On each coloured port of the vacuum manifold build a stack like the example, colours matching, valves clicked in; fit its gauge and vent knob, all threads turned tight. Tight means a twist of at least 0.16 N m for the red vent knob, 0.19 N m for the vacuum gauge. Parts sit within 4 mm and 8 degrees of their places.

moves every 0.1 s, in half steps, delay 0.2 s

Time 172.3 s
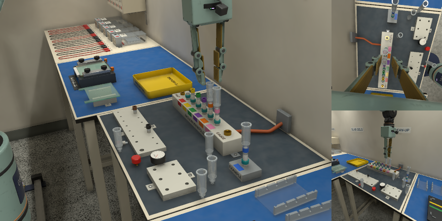C526 R525598506502600501404502471041e415467505

R489548406500540502500
R493570431498534502500
R494580455496528502500
R498576476496520502500
R499562488496514502500
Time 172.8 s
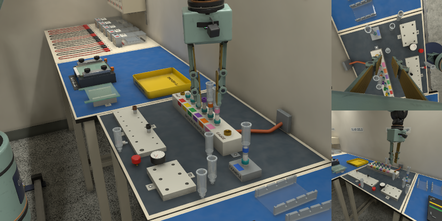C526 R522610481501600502400500505041e420470494

R500542496
R498528500
R498514500
R500504500
hold
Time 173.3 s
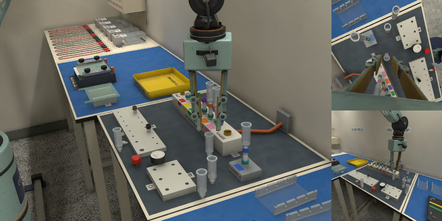C526 R522623479499600500401499514041e425474493

hold
hold
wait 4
R500512500
R500524500500502498500
R500530500
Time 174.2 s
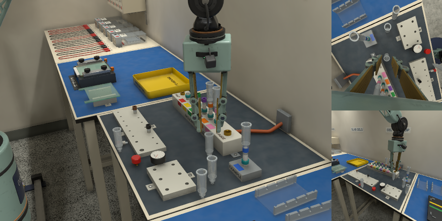C526 R522623479500600500401500514041e424474493

R500526500
R500524500
R500518500
R500510500
hold
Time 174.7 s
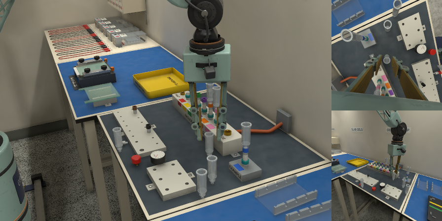C526 R522630479500600500401500514041e428476492

hold
R500498500500500500482
hold
hold
hold
hold
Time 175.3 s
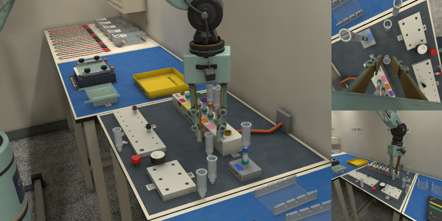C526 R522631479500600500401500514033e428476492

hold
R500500500500500500496
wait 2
R500482500
R500460502500498500500
R498434504500496500500
R499416508500492500500
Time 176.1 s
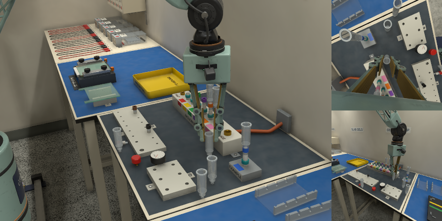C526 R523630479501600500401501514025e427476492

R499394512500488502500
R500384516500484502500
R502382524502482502500
R501384534502480502500
R499390550500478502500
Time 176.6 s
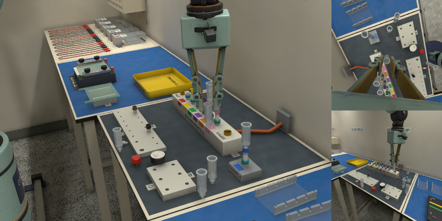C526 R522605481501600500400501505025e416468495

R499402568500476502500
R501430593500476502500
R501462611502476502500
R500502617502478502500
R501536611502480502500
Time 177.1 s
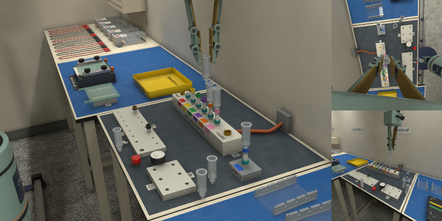C526 R522576500501600499402501482025e407462506

R501570589504482502500
R500586564504484500500
R500586538504488498500
R500574522504492498500
R499556508
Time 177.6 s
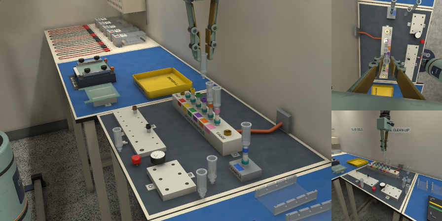C526 R522590524499600499406499465025e413466515

R500538504
R500520502
R500508500
hold
hold
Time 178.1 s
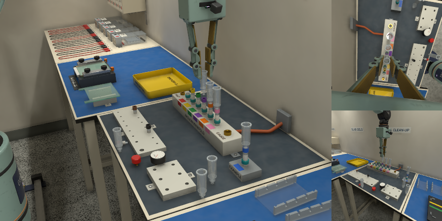C526 R523601526500600500407500463025e416467515

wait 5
R500502500500498500500
R500506500
R500510500
R498512500498500498500
R498510500
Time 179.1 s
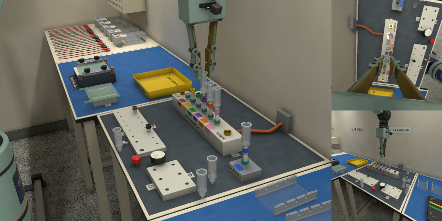C526 R523602526500600500407500462025e416468515

R500508500
R502510500
R500512500
R500510500
R500508500
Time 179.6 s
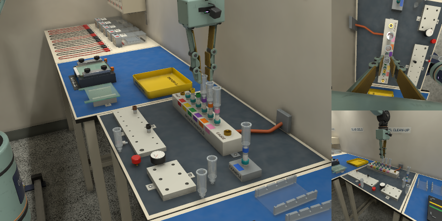C526 R522605526501600500407501462025e417468516

R500508500
hold
hold
R500502500500500500511
hold
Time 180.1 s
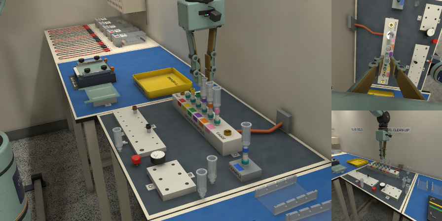C526 R522607526501600500407501462025e417468516

hold
hold
R500490500
R500474500
R486458495500502500505
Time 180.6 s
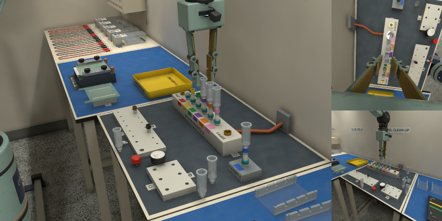C526 R522607526501600500407501462036e417468516

R467452485502508502500
R439462468502516502500
R410484455500522500500
R393496447500526500500
R387498444500530502500
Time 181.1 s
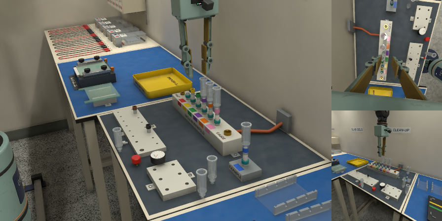C526 R513597521501600500404501470041e403460512

R389500445500532504500
R387498444500534504500
R389500443499534506500
R389500445497534506500
R391504445497534506500
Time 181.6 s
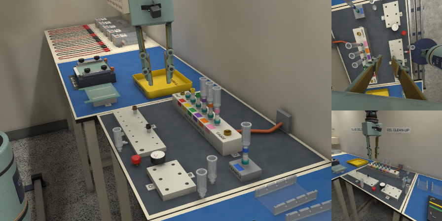C526 R482597507503600501400503500041e377449506

R389510445497532506500
R414538455497530506500
R452576477497526506500
R485596490497520506500
R496588498497514506500
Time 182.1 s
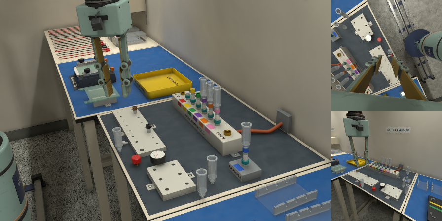C526 R456601494503600501404502527041e361445503

R498564500498508502500
R500544500498504500500
R500526500
R502512500
hold
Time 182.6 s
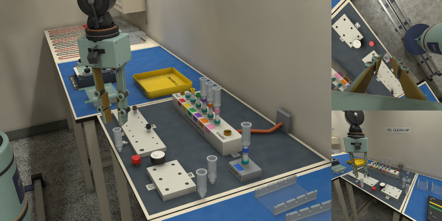C526 R454621493500600500408500539041e375449501

hold
hold
hold
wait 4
R500512500
R500522500
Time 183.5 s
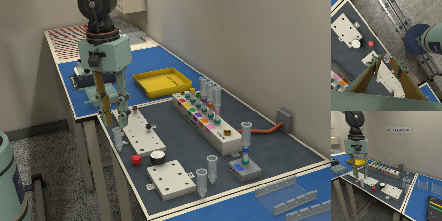C526 R454623493500600500408500539041e377449501

R502528500502500500500
R500526500
R500524500
R500518500
hold
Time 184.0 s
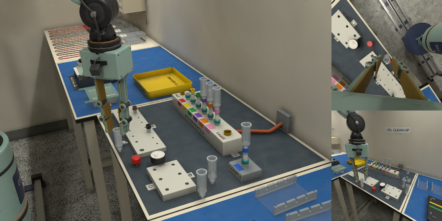C526 R454629493500600501408500539041e382451501

R500502500
hold
R500500500500500500481
hold
hold
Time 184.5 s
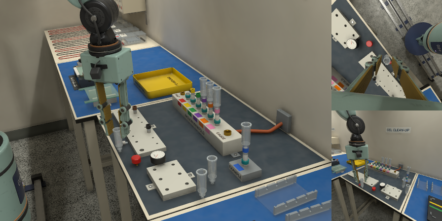C526 R454631493500600501408500539041e384452500

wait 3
R500500500500500500496
hold
hold
R504486502
R513470509
R530460523500494500500
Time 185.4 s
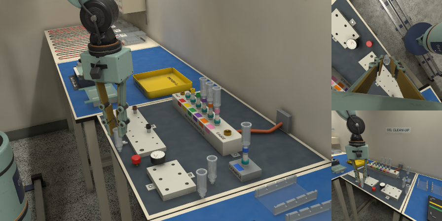C526 R454631493500600501408500539025e383451501

R553460535500486500500
R571458549500478500500
R585458559502472500500
R590460563502466500500
R592462564502462498500
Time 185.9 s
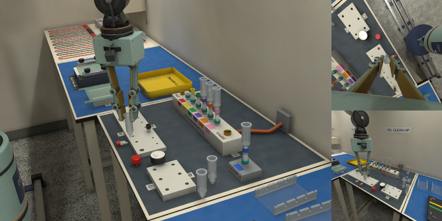C526 R467619502500600499404500527025e385452506

R592462564502460496500
R592464564504458496500
R592464564504458498500
R592466564504462498500
R586468561502468496500
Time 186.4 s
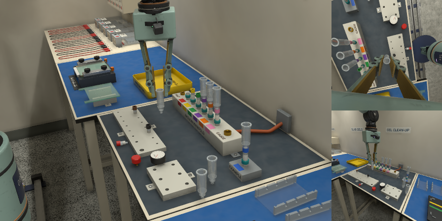C526 R492608519499600499400499490025e398458513

R579472556502472496500
R567478549502480496500
R557488538502486496500
R540500526
R522510516
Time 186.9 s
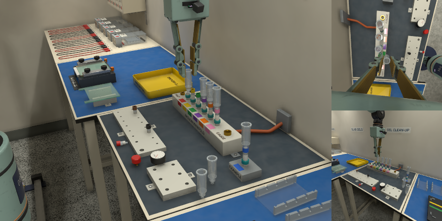C526 R514600534499600499406498465025e411465519

R511510507502498498500
hold
hold
hold
hold
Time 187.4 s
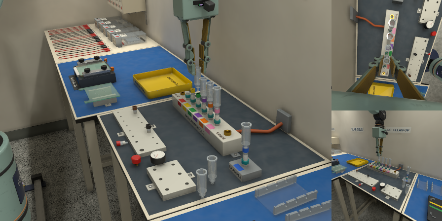C526 R518601537500600500407500462025e413466520

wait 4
R500502502
R500506502
R500510500
R500512500500502500500
R500512500
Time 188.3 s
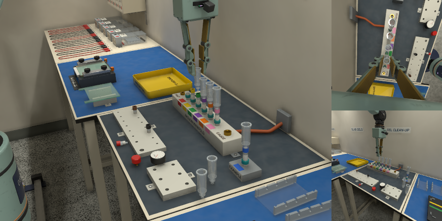C526 R518603537500600500407500462025e414466520

R500510500
R500510500
R500510500
R500510500
R500510500
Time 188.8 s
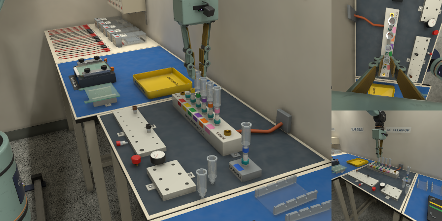C526 R518606537500600500407500463025e415467520

R500508500
hold
hold
R500502500500500500511
hold
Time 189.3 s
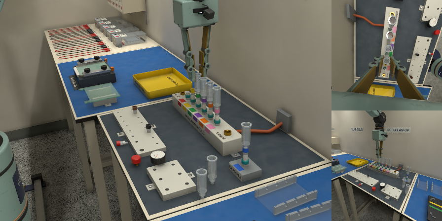C526 R518607537500600500407500463025e415467520

hold
hold
hold
hold
R500490500
R500474500
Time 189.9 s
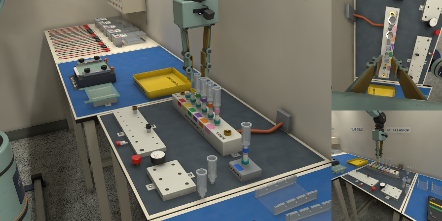C526 R518607537500600500407500463036e415468520

R494450497500504500492
R489430493500512500500
R477412488500520500500
R466398482500528500500
R448400473500534500500
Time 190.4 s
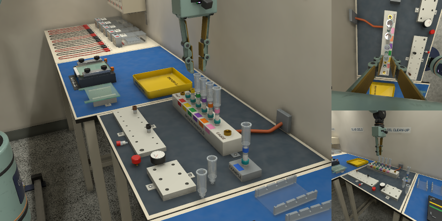C526 R517597536500600500406500467028e410464519

R430414461500540500500
R414438453502544500500
R403460448502548500500
R397482443502550502500
R393502441502552502500
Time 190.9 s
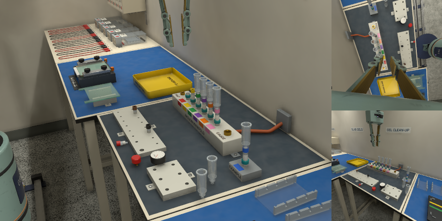C526 R498572527504600502400503505028e381451512

R397524443500554502500
R401546448500554502500
R414568453502552502500
R428586459502552502500
R443600470502552502500
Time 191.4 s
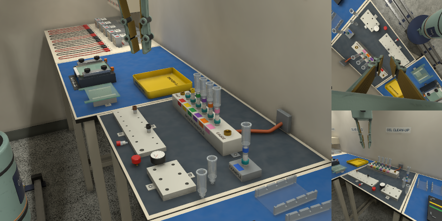C526 R473576513506600502413504549028e360445508

R456608477502550502500
R466612482502546502500
R473616485502544500500
R479612488500538500500
R483606492500532500500
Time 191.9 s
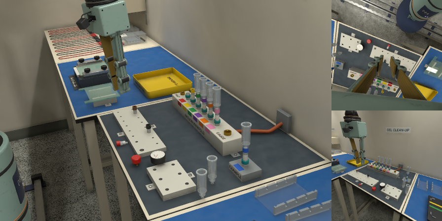C526 R458604505507600503446501584028e360445505

R488596495500526498500
R490578495500520498500
R494558497500512498500
R498542498500506500500
R496524500500502500500
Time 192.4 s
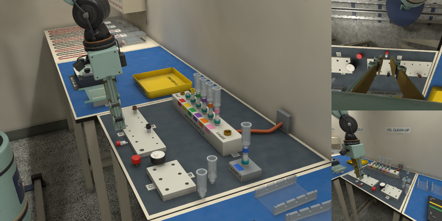C526 R454632503508600502472500596028e380450504

R500510500
hold
hold
hold
R500500500
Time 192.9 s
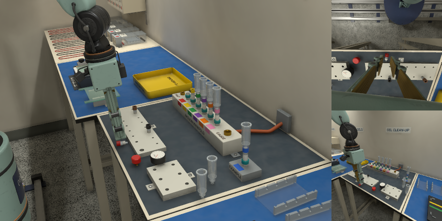C526 R454638503509600502475500597028e386452504

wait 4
R502512500
R504524498
R504530498
R500526500
R502522502
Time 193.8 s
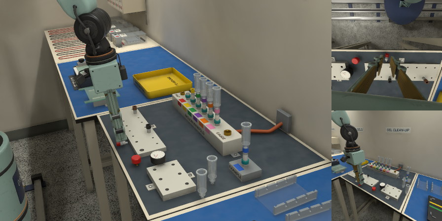C526 R454641503508600502475500597028e390454504

R500518500
R500510500
hold
hold
R500500500500502500484
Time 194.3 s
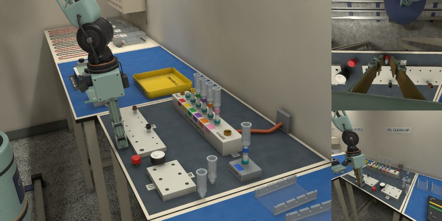C526 R454646503508600502475500597028e395456503

hold
hold
hold
hold
R500500500500498500496
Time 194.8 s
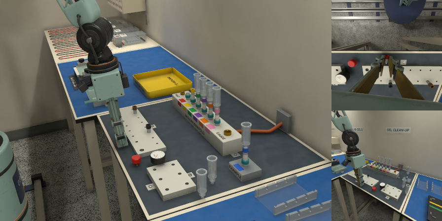C526 R454646503509600502476500597015e395456504

hold
hold
R504484502
R507466509496498498500
R514454520488488497500
R525452531480478496500
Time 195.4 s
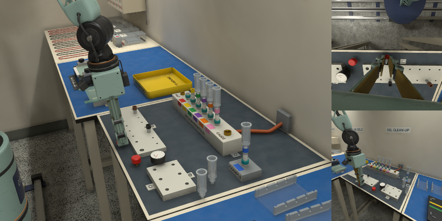C526 R455642504509600501474501597015e391454504

R531452535474474495500
R531456535472470495500
R531458535470468495500
R530462537468468497500
R534466540466466499500
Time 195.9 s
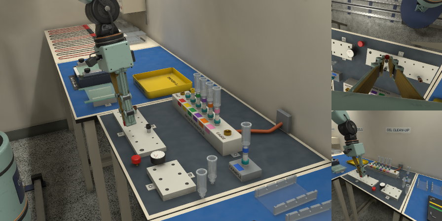C526 R462631512514598483454522586015e383452514

R536470542462464502500
R538474546457462504500
R539478548455462506500
R545484553449460509500
R551490557442458514500
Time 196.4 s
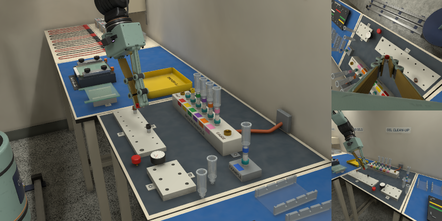C526 R472621523523587456429545554015e385454529

R552496562440460518500
R551502557440464518500
R549506555442468518500
R549508555444474520500
R549508553445478523500
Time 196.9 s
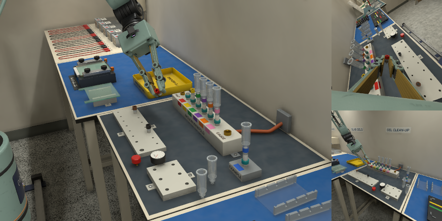C526 R486619539531561427411545500015e402468557

R551512553445480525500
R555510556447482525500
R555512556451486523500
R551512551458488518500
R540518540471492513500
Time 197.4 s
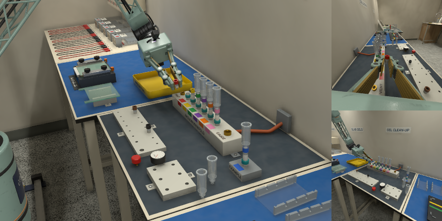C526 R502620556535528410406511467015e422499588

R524524522483494506500
R510522505
R502514498
hold
R500504498
